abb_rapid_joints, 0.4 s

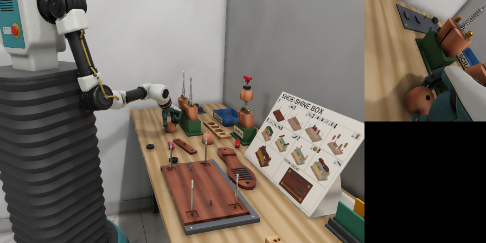R joints -1 12 90 13 -52 -2, 444 -301 32, 1 0 -100, 100 2 1, 49, tips 15 13 124, 24 77 125, 6 77 125, -10 40 65, -21 39 59. Torso joints 453. Base. Camera -699 -1090 536, 80 50 -33, 53 -85 -1
MoveAbsJ [-0.7,11.6,90.0,12.5,-52.0,-1.7], vmax, fine, tool0;
g_MoveTo 48.7;
Set_thumb [15.0,13.5,124.3];
Set_index [23.6,77.4,125.3];
Set_middle [6.4,76.8,124.9];
Set_ring [-9.8,40.0,64.6];
Set_little [-21.0,39.3,58.6];
Set_torso [453.4];
Set_base [0.0,0.0,0.0];

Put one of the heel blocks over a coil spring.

MoveAbsJ [-1.1,11.9,92.2,12.5,-53.7,-1.1], vmax, fine, tool0;
g_MoveTo 32.0;
Set_thumb [16.1,36.2,120.4];
Set_index [22.4,65.3,123.5];
Set_middle [5.9,64.5,122.1];
Set_ring [-9.7,39.9,60.3];
Set_little [-20.9,39.4,55.4];
